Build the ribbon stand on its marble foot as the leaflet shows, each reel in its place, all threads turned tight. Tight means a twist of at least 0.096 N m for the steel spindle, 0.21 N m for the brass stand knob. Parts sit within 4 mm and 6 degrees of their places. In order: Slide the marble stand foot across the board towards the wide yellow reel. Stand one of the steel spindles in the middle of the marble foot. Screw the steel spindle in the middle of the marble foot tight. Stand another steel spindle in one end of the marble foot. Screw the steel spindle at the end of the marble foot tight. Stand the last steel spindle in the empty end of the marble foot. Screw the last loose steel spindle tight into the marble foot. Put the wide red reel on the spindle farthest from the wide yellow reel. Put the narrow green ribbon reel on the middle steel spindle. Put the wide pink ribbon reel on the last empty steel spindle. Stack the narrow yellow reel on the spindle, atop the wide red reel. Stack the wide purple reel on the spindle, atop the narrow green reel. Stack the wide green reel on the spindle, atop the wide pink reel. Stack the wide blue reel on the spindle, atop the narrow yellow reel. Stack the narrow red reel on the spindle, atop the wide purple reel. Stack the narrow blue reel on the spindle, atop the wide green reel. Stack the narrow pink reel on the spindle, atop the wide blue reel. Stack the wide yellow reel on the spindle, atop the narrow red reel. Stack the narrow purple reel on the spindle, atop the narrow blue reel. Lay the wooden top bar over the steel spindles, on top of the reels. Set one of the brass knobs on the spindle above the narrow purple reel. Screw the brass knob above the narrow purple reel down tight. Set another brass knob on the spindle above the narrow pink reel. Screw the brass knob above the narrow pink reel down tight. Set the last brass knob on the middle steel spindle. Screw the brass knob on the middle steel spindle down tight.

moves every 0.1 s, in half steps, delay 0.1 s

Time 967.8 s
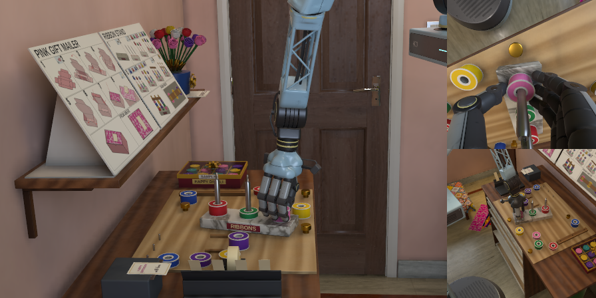C515 R534653661489599502446496416050t500461676i530528677m500534679r470528678e564480615

R500496500t500499500
R500478500t500499500i500502500m500501500r500502500
R500458500t500498500i500502500m500502500r500502500
R501430503t500495500i500506500m500505500r500506500e513428517
R500408500t500492499i500512500m500509499r500512500e520404530
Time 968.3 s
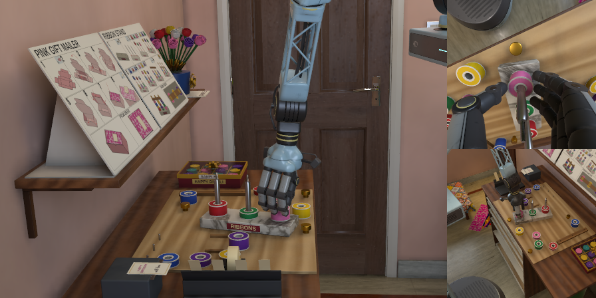C515 R534647661489599502446496416054t500459676i530530678m500536679r470530678e564475616

R494398494498496499500t500490499i500515500m500510499r500515500e526390540
R488402489498488499500t500489499i500515500m500511499r500515500
R476428473499472497500t500489500i500514500m500511499r500514500
R465460457500458496500t500488500i500512500m500511500r500512500
R453486445500448496500t500488500i500512500m500511500r500512500
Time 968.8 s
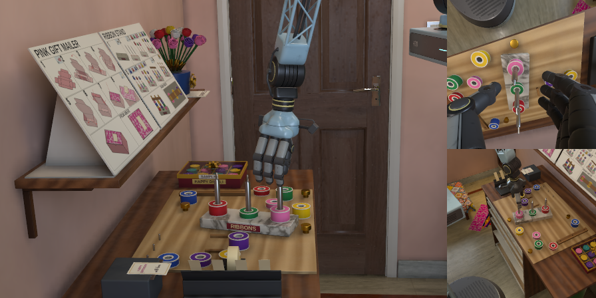C515 R531625657490599500459496409083t500445676i530551678m500551678r470551678e571451624

R449496441500444496500t500492500
R451500440500444496500t500497500
R450500442499444497500
R450502442499442497500t500501500
R450502442500442496500
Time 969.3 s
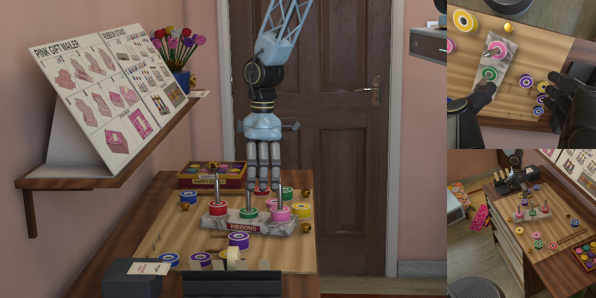C515 R518624642495600496509497400100t500436676i530560678m500560678r470560678e573454618

R450510442502444497500
R452522443501446498500
R453538445501448498500
R454552448501450498500
R458566448501452498500
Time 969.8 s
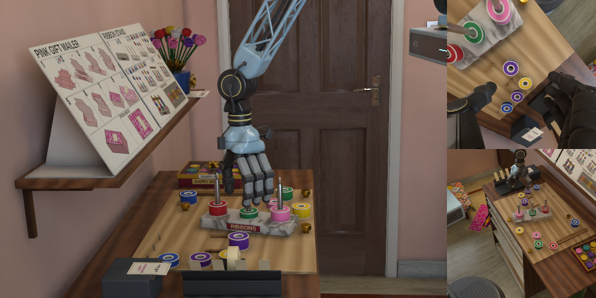C515 R506630626501600497556497418100t500437676i530560678m500560678r470560678e572465611

R461572452500456500500
R468572459500462500500
R474566469502470501500
R486556480502482501500
R494542490499494502500e488530509
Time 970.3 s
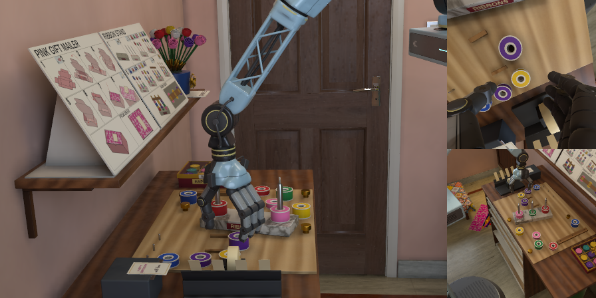C515 R497648616503600499582497442100t500437676i530560678m500560678r470560678e567487607

R498522499e489512512
hold
hold
hold
R503516499t500502500i500497500m500498500r500498500
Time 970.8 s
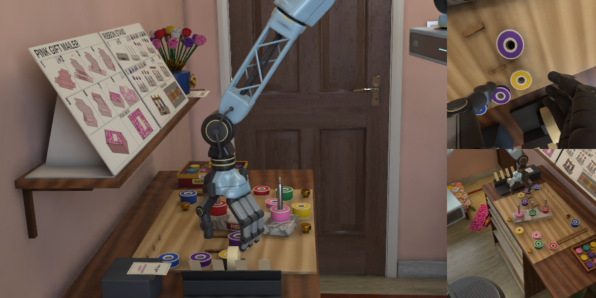C515 R497652615503600499582497443100t500437676i530560678m500560678r470560678e565491608

R503532499t500506500i500494500m500494500r500494500
R503540499t500509500i500491500m500491500r500491500
R501538498t500511500i500489500m500489500r500489500
R500530500t500509500i500489500m500489500r500489500
R502524501i500489500m500489500r500489500
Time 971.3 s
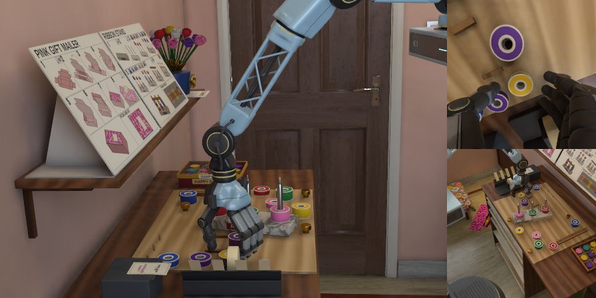C515 R497660614503600499582497443080t500446676i530550678m500550678r470550678e565498608

R500514500t500507500i500489500m500489500r500489500
R500508500t500509500i500488500m500488500r500488500
Rt500511500i500495500m500495500r500495500
Rt500512500i500496500m500495500r500495500
Rt500501500i500499500m500499500r500499500
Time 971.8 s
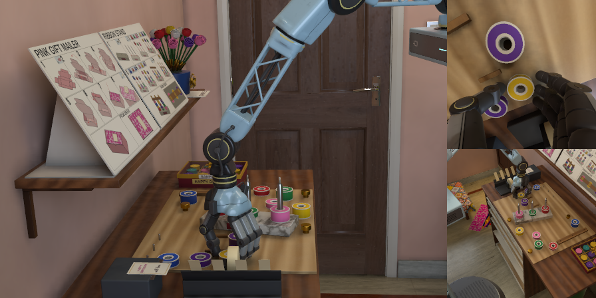C515 R497663615503600499582497443055t500458676i530536678m500536678r470536678e564501609

R500496500t500505499i500495499m500495499r500495499
R502482501t500509498i500493499m500491499r500493499
R500464504t500514496i500492498m500490498r500491498
R498448524500504500500t500512497i500494499r500494499
R496440548500510500500t500512497i500494499m500486497r500494499
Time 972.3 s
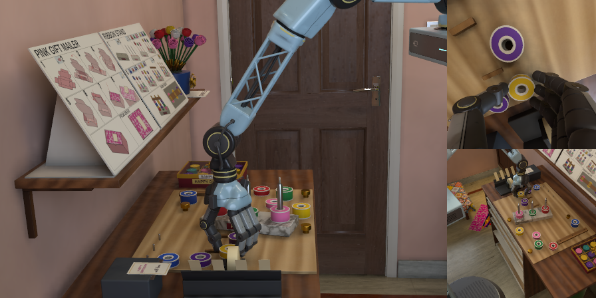C515 R497658615502600498582497443049t500463675i530528676m500536678r470528677e565498608

R494434570500516500500t500510498i500497500r500497500e487436534
R494430584501518498500t500508499m500487498e485436542
R491426592501520498500t500506500i500500501m500488499r500501501e489434544
R492426590500520500500t500505500i500501501m500489499e492438542
R491424589500520500500t500504500i500502501m500490498r500502501
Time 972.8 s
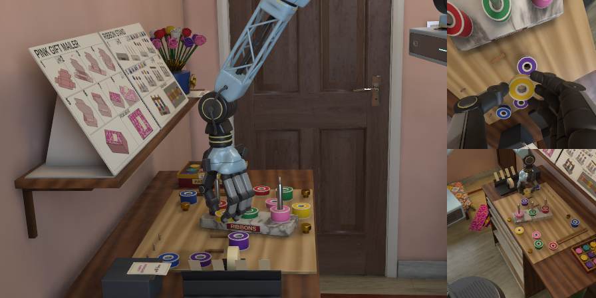C515 R495640635502600498572497431049t500463675i530525677m500536679r470525677e562481617

R493424588501520498500t500502500i500503501m500491498r500503501
R492426590501520498500t500501499m500492498
R491432592501520498500t500501499i500503500r500503500
R490450598501520498500t500501500i500502500m500494499
R491468601500522500500t500504500i500501500m500493499r500501500e481482554
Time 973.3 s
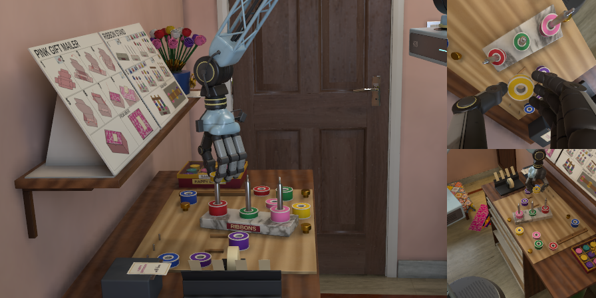C515 R492621659502600498558497419050t500460676i530528677m500534679r470528678e561466627

R490486594500520500500t500507499i500499500m500492499r500499500
R493496577500516500500t500510498i500497499m500492498r500497499
R497510549501512498500t500509498
R497516526t500508499i500498500r500498500
R499514511t500506499
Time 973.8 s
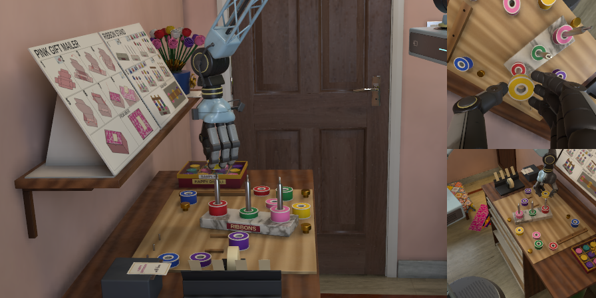C515 R490619678502600497545497411049t500462676i530526677m500535679r470526677e556465638

Rt500504499i500501500r500501500
Rt500503499i500501500m500492498r500501500
Ri500502501m500492499r500502501
R500502500
R499514502497500501500t500505499
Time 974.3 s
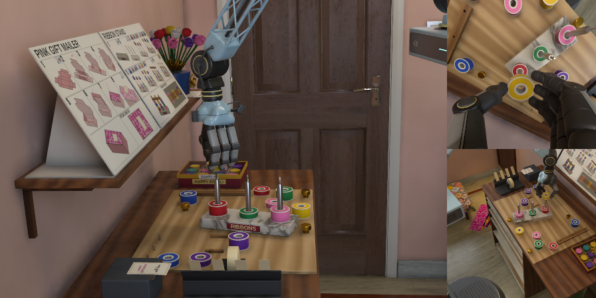C515 R490621679502600498545497411050t500461676i530528678m500534679r470528678e555466639

R498526503
R498540503m500492498r500499499
R500550500
R501560498t500504500
R499566502
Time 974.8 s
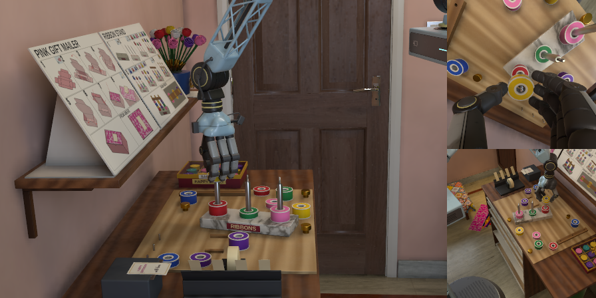C515 R490630680502600497545496411050t500461676i530528678m500534679r470527677e553472641

R501568503e480550519
R500562500t500505499
R500546500
R502530501
R500514500t500503499r500501500
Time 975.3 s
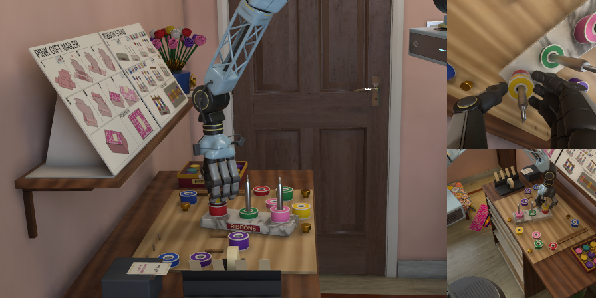C515 R490646680502600497545496411050t500461676i530528678m500534679r470527677e549484643

Rm500493499
hold
R500500500498502499500t500505499
Rt500506499i500499499m500492498r500499500
R501500503500500500500
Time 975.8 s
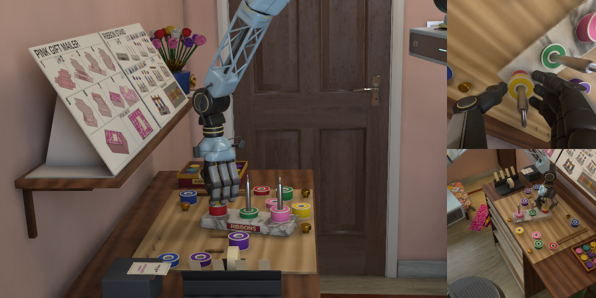C515 R490647680502600496545495411050t500461676i530528678m500534679r470528677e548486644

hold
Rt500504499m500493498
R500500500t500501500m500498500
Rt500499500i500501500m500500501r500501500
Rm500501500
R500496500t500499500i500502501r500502500
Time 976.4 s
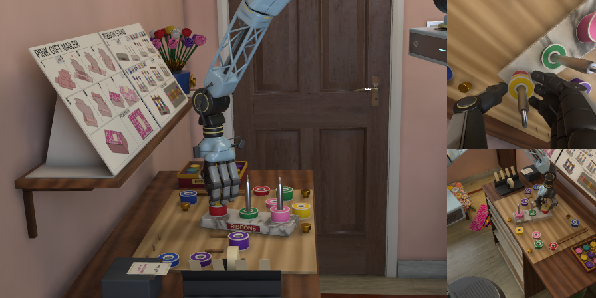C515 R490647680502600496545496411052t500461676i530528677m500536679r470527677e548486644

R501480498t500498500i500502500m500501499r500502500
R502462497t500496500i500504500m500503500r500504500
R504440484t500493500i500509500m500506500r500510500
R508422470t500491500i500515501m500509500r500515501
R512406459t500489500i500516501m500510500r500516501
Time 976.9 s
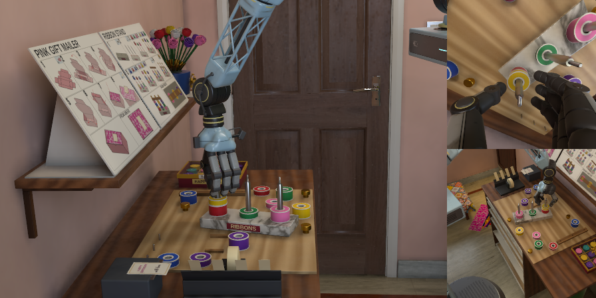C515 R490637678502600496545496411061t500456676i530534678m500540679r470535677e550480642

R515400449t500488500i500515500m500511499r500515500e543418460
R520412433t500488500i500513500m500511499r500513500
R522432421t500488500i500512500m500511500r500512500
R527468405501498498500t500490500i500510500m500509500r500510500
R528506399503498499500t500494500r500506500
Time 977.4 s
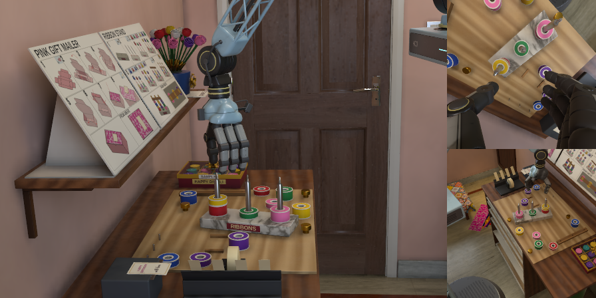C515 R496616661501600496545496411094t500439676i530556678m500556678r470556678e562461631

R525550413t500498500
R519580430t500501500
R516598444
R513602452e481572485
R513596461e483566490
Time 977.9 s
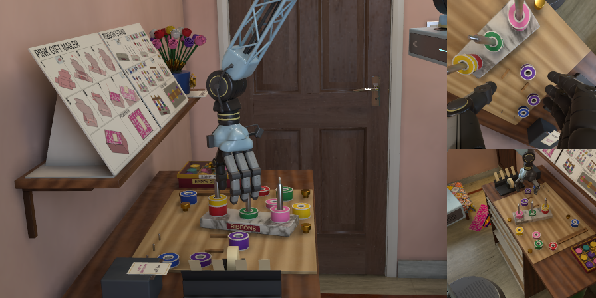C515 R502633641502600498545497411100t500437676i530560678m500560678r470560678e566470617

R507582472e485560494
R504560484e489544499
R504540493e491528504
R501520498e494516503
Re496506502
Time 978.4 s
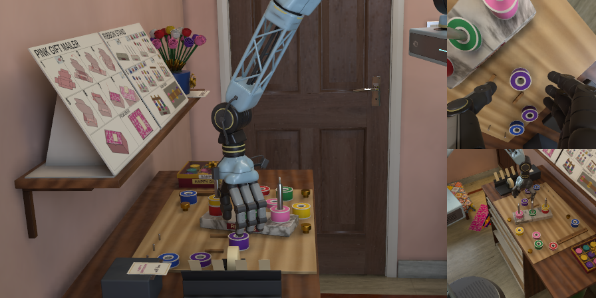C515 R503650635502600497546497411100t500437676i530560678m500560678r470560678e563484615

hold
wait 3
R501498503
hold
hold
hold
